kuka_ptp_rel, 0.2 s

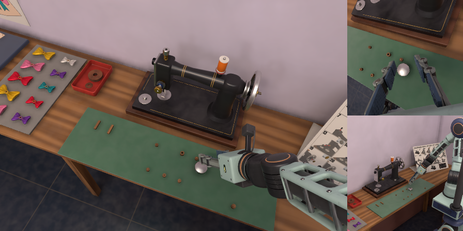R joints 65 36 48 131 24 13 -81, 464 -31 90, 38 39 -84, 56 -82 -13, 48. Torso joints 378. Base. Camera 143 31 750, 53 12 -84, 30 -95 6

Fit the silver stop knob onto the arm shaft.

PTP_REL {A1 -0.42, A2 0.62, A3 1.64, A4 3.97, A5 -1.23, A6 -7.13, A7 -2.16}
GRIP(50.7)
